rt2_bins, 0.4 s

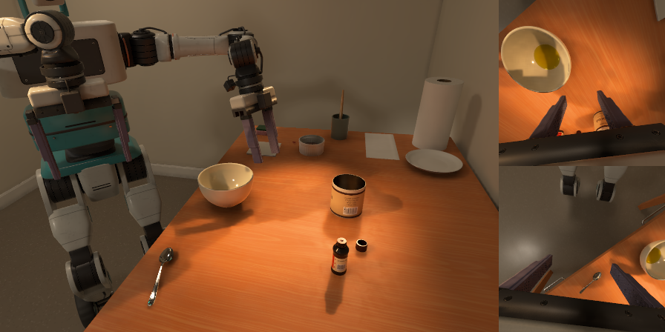R 474 8 214, 0 0 -100, 0 100 0, 128. L 499 417 133, 27 7 -96, -38 92 -4, 67. Camera 1158 26 508, -78 40 -47, 48 88 -5

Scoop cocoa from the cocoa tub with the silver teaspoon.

0 128 128 128 128 128 128 0 191 179 127 146 103 140 27
